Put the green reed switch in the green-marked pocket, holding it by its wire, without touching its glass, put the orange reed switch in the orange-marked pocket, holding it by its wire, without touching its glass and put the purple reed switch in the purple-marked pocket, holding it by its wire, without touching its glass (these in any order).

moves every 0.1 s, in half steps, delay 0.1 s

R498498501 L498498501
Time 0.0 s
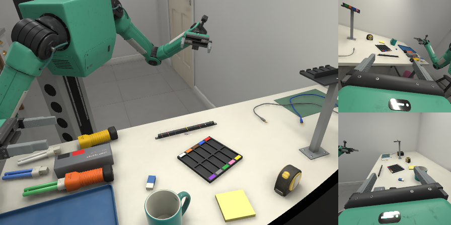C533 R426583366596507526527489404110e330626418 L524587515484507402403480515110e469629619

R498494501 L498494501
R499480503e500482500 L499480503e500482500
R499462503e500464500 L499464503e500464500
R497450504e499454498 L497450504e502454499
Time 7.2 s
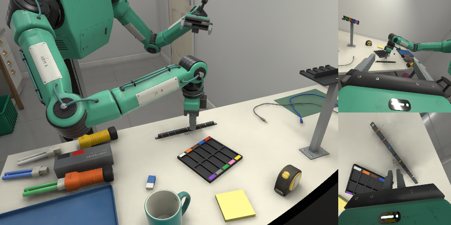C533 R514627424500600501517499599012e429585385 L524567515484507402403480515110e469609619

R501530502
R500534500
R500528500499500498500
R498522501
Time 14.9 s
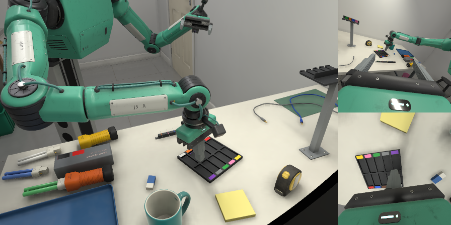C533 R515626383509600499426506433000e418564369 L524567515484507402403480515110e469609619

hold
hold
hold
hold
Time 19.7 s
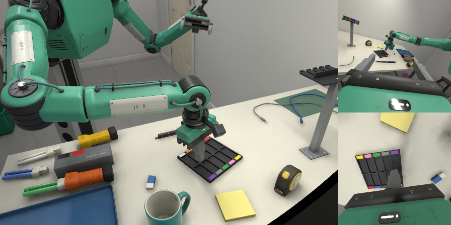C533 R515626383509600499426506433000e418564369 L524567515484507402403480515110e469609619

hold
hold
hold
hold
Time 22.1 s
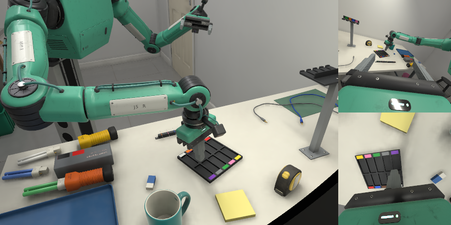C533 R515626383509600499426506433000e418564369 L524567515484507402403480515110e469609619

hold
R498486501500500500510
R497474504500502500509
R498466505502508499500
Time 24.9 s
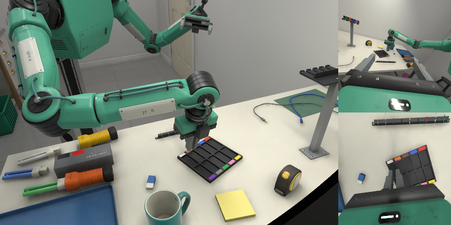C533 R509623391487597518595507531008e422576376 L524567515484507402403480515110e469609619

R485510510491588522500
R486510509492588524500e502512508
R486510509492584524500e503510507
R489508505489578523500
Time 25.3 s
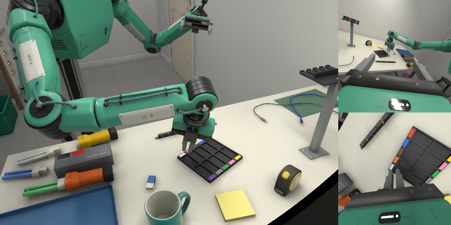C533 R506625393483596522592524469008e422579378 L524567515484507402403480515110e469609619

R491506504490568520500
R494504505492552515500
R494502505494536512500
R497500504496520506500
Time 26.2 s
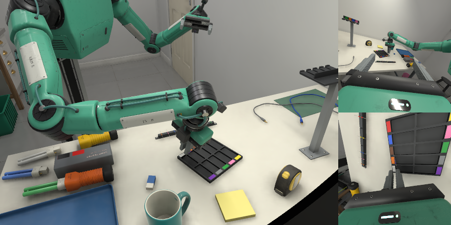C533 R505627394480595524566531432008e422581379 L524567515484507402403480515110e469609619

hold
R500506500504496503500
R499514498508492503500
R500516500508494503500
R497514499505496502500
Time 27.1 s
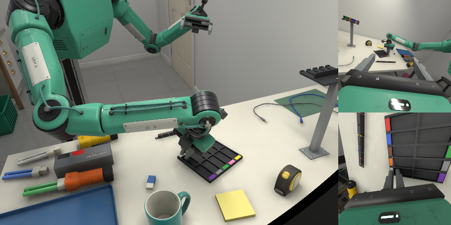C533 R505632393477593528569536437008e424583381 L524567515484507402403480515110e469609619

hold
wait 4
R498500501497500499500
R496504502496500497500
R497506504
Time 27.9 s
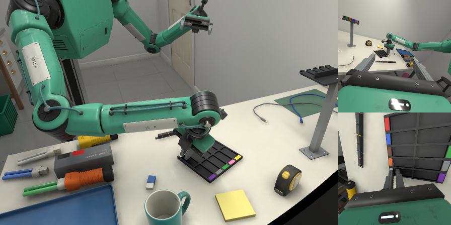C533 R505632393477594527569535436008e423583381 L524567515484507402403480515110e469609619

R495506504
R497504504
R496504502
hold
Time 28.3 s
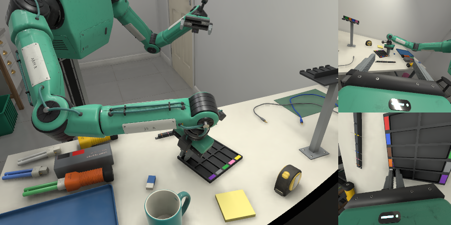C533 R504633394478594526569534436008e423583381 L524567515484507402403480515110e469609619

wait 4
R498500501500500500503
R498500501500500500503
R498502501500500500496
hold
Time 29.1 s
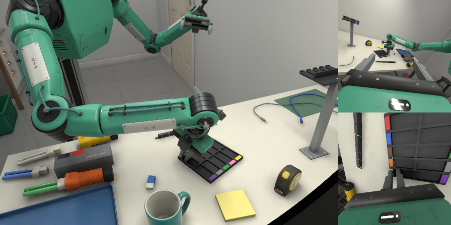C533 R505633394478594526569534436011e423583381 L524567515484507402403480515110e469609619

hold
hold
hold
hold
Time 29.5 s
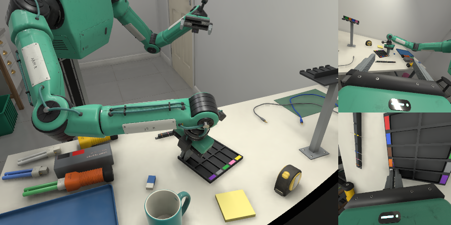C533 R505633394478594526569534436003e423583381 L524567515484507402403480515110e469609619

hold
hold
hold
R496500502499500498495
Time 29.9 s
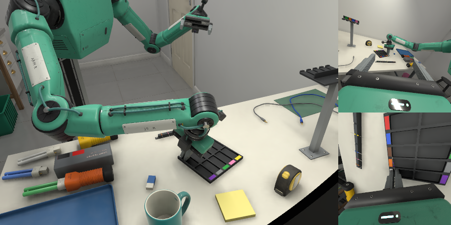C533 R505633394478594526569534436003e423583381 L524567515484507402403480515110e469609619

hold
R498498501498502501500
R500496500
R502494499494504496500
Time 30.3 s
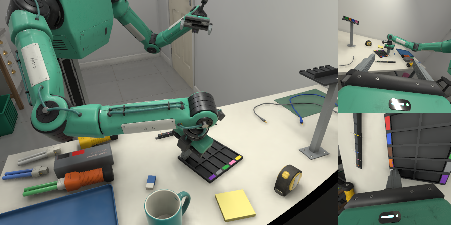C533 R504633394478594526569534436000e422583381 L524567515484507402403480515110e469609619

R505494496485506487500
R505494491476508483500
R506496490473510482500
R507498492475512481500
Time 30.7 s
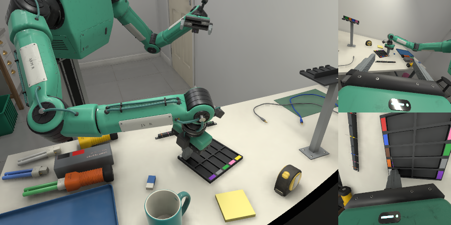C533 R506633393487598515568520429000e418583379 L524567515484507402403480515110e469609619

R505500493475512481500e476496487
R502498495481508483500
hold
hold
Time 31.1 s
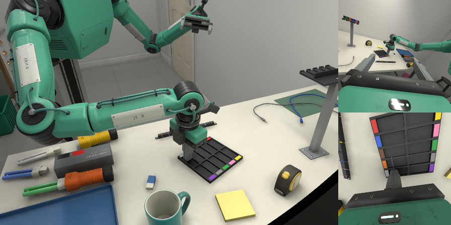C533 R507633391500600500564500423000e414583377 L524567515484507402403480515110e469609619

hold
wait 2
R498500501
R498502501498500501500
R498502501
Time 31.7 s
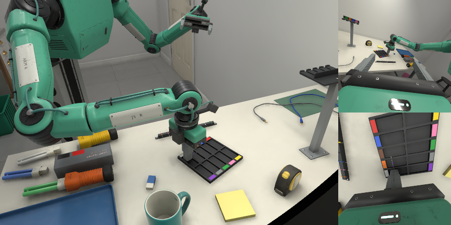C533 R507633391500600500564500423000e414583377 L524567515484507402403480515110e469609619

hold
hold
R498498501500500500510
R498498501500500500509
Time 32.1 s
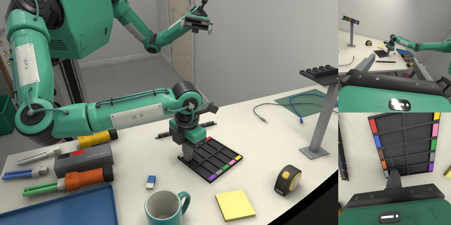C533 R507633391500600500564500423000e414583377 L524567515484507402403480515110e469609619

hold
hold
R498500501
hold
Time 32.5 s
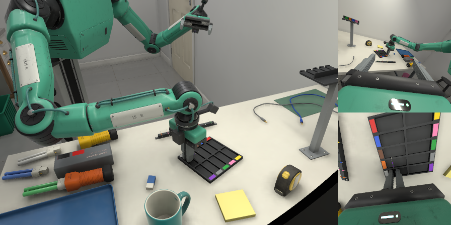C533 R507633391500600500564500423008e414583377 L524567515484507402403480515110e469609619

R498502501
R500502500
hold
hold
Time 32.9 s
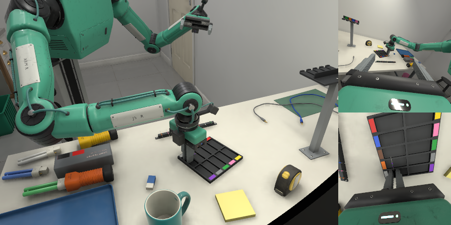C533 R507634391500600500564500423008e414583377 L524567515484507402403480515110e469609619

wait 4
R498498501500500500492
hold
hold
hold
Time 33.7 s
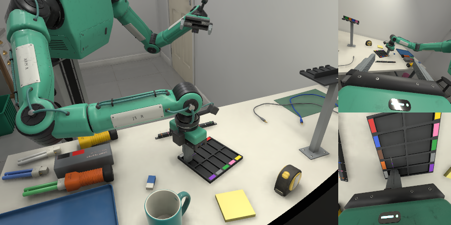C533 R507634391500600500564500423000e414583377 L524567515484507402403480515110e469609619

R499492503
R499480503
R500470500499496498500
R502462495499490498500
R506460490497476495500
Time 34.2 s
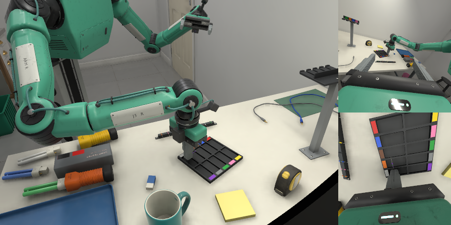C533 R507631391500600500565500424000e415582377 L524567515484507402403480515110e469609619

R510462484494458492500
R514468478491444491500
R519472471489436490500
R524478466486434489500
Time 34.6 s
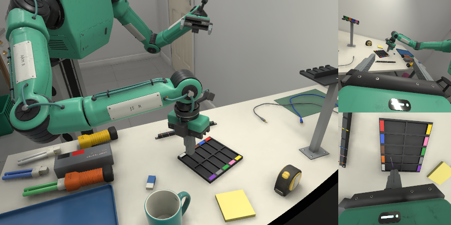C533 R509624388505600496583494444000e414578374 L524567515484507402403480515110e469609619

R527484465484434490500
R528488462484434490500e504476489
R527496465482432491500e502478490
R525500468479432492500
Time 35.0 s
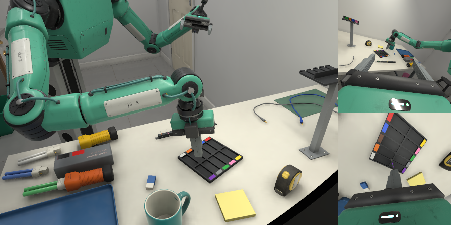C533 R515621380515598491598484490000e414574372 L524567515484507402403480515110e469609619

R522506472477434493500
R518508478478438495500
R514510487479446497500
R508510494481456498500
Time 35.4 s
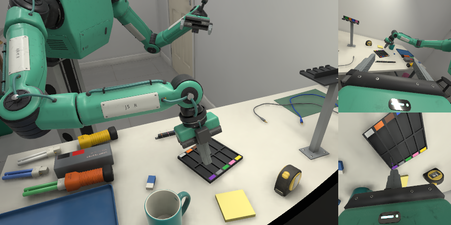C533 R520622374526595485588483543000e413571370 L524567515484507402403480515110e469609619

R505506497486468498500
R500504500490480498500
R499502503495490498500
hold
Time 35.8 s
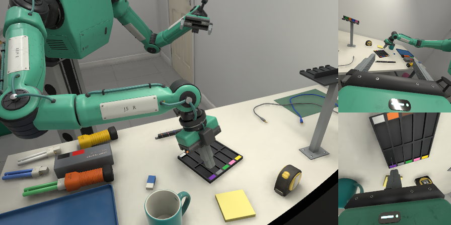C533 R522624373530594482578487562000e412571370 L524567515484507402403480515110e469609619

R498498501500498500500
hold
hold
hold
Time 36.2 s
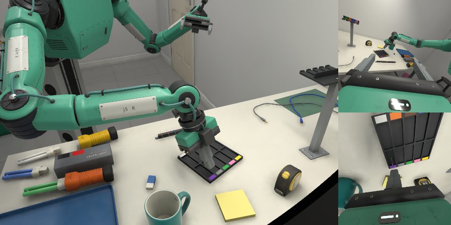C533 R521624373531593482576487563000e412571370 L524567515484507402403480515110e469609619

hold
R498510501495500507500
R498522501490502516500
R499526503488502517500
R496524502492500511500
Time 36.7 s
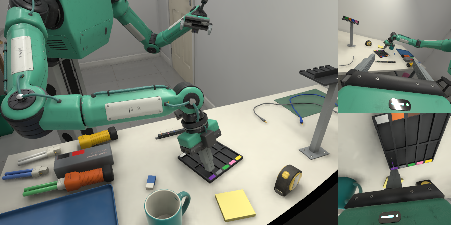C533 R522627373524594478577495563000e415571371 L524567515484507402403480515110e469609619

R496520500495500504500
R496514500
hold
R499504503
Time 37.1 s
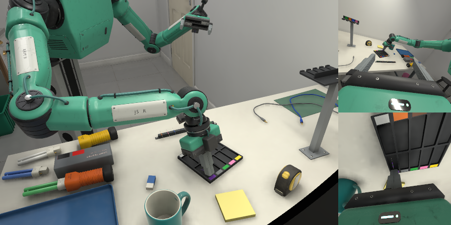C533 R521631373521594475578500563000e417573372 L524567515484507402403480515110e469609619

hold
R498500501
hold
hold
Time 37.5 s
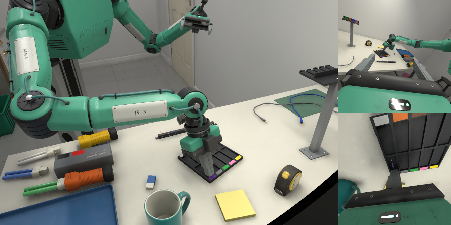C533 R521632373521594475577500563000e417573373 L524567515484507402403480515110e469609619

hold
R498498501500500500512
hold
hold
hold
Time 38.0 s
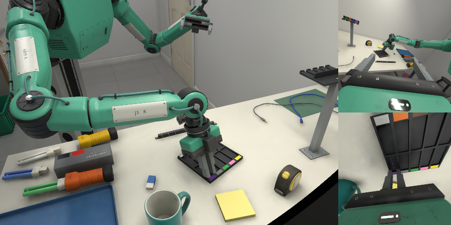C533 R521632373521594475577500563012e417573373 L524567515484507402403480515110e469609619

R498490501
R499480503e505490497
R496470506498496501500e504484494
R493464512497488504500
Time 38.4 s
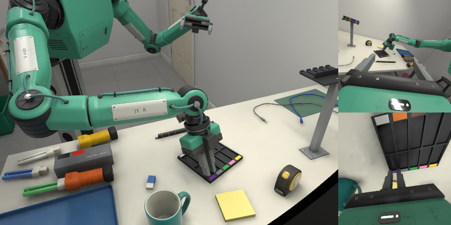C533 R521630373521594475577500563012e417572372 L524567515484507402403480515110e469609619

R490464520496470506500
R484468532492446511500
R474474543487426515500
R465478557484416517500
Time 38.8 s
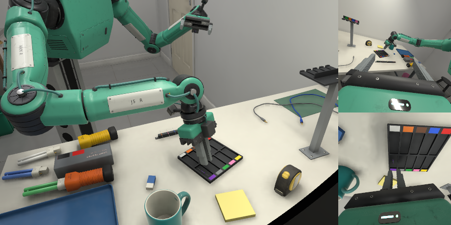C533 R519623378522595476556507582012e416568370 L524567515484507402403480515110e469609619

R458482569484412517500
R451486579484412517500e485478487
R447490583484412517500e485478487
R444494587484412517500e489482490
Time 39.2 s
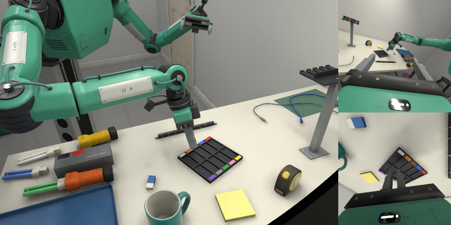C533 R509620395525595480487524596012e410563366 L524567515484507402403480515110e469609619

R439500587483410515500
R439504587482410513500
R441508581482412513500
R445508575479412512500
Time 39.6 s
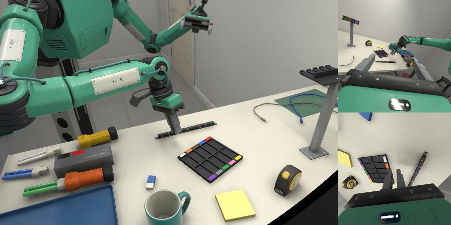C533 R496621413527595484430530565012e408561365 L524567515484507402403480515110e469609619

R448510567479412512500
R452514558480412509500
R462516545482416509500e504490498
R470516530482424509500
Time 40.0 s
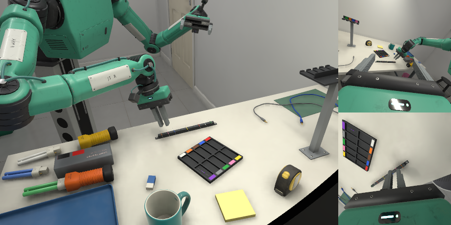C533 R487624425529595487405529506012e408560364 L524567515484507402403480515110e469609619

R480512518486438507500
R487508511489454505500
R494504505494472501500
R496502502496486500500
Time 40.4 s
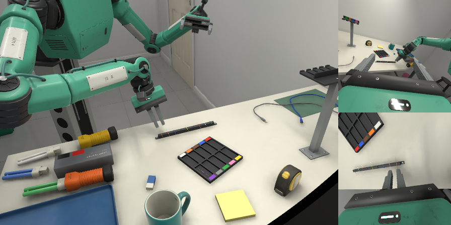C533 R485626427529595489407525471012e408559364 L524567515484507402403480515110e469609619

R497500499498494501500
hold
hold
hold
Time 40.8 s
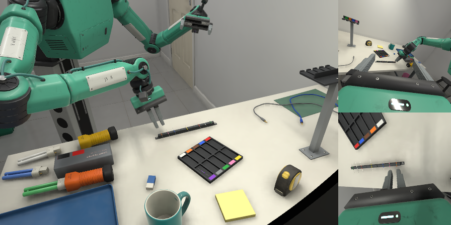C533 R484626427529595489409524467012e408559364 L524567515484507402403480515110e469609619

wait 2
R499510503502504499500
R498522505502506499500
R498528505502506499500
R498524505
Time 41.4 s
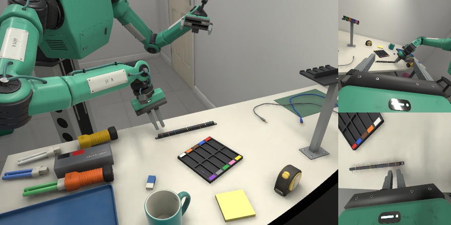C533 R484630428529595490408525470012e408561365 L524567515484507402403480515110e469609619

R499518503
R498512501
hold
R498502501
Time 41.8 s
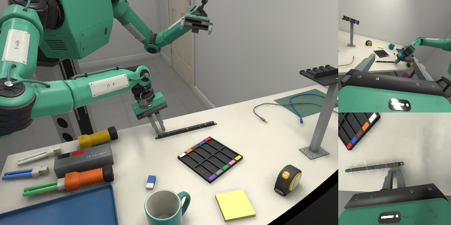C533 R484633428529595490408525471012e408562365 L524567515484507402403480515110e469609619

R498500501
hold
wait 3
R498498501500500500488
hold
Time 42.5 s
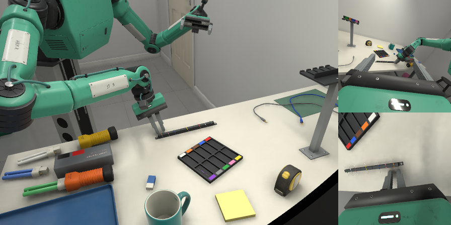C533 R484633428529595490408525471010e408562365 L524567515484507402403480515110e469609619

hold
hold
R498492501
R498482501
